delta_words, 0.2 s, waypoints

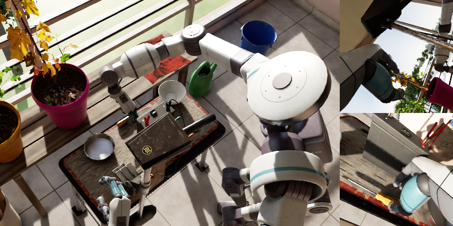R -119 1570 1007, -1 100 1, 65 1 -76, 44, tips 21 26 153, 30 90 155, 6 90 154. L -139 1104 417, -54 44 72, -30 70 -65, 43, tips 22 -26 153, 30 -90 155, 6 -90 154. Camera 1633, 5 84 55, 100 -6 0

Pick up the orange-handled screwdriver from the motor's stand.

R left 1 down 2 away 5 tipaway 0 close 1t500500500i500500499m500499500 L right 0 tipaway 0t500500500i500500500
